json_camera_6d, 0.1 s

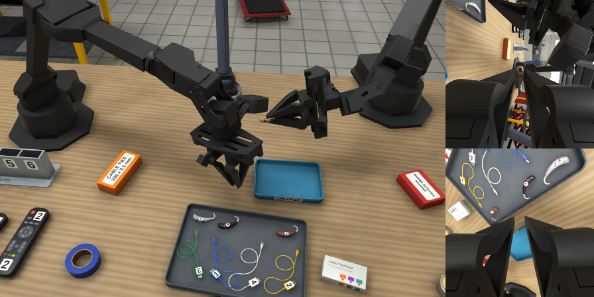R 26 61 682, 26 79 56, -68 -26 68, 14. L 99 -64 717, -96 24 11, -25 -73 -64, 8. Camera 633, -1 -71 -71
{"right": {"position": [0.026, 0.061, 0.682], "rotation": [-0.682, 0.562, -0.469, -0.683, -0.259, 0.683], "gripper": 0.014}, "left": {"position": [0.099, -0.064, 0.717], "rotation": [0.079, 0.642, -0.763, -0.254, -0.727, -0.638], "gripper": 0.008}}

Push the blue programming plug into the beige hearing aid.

{"right": {"position": [0.019, 0.073, 0.678], "rotation": [-0.889, 0.410, -0.205, -0.397, -0.464, 0.792], "gripper": 0.014}, "left": {"position": [0.102, -0.095, 0.722], "rotation": [0.180, 0.633, -0.753, -0.257, -0.709, -0.657], "gripper": 0.003}}
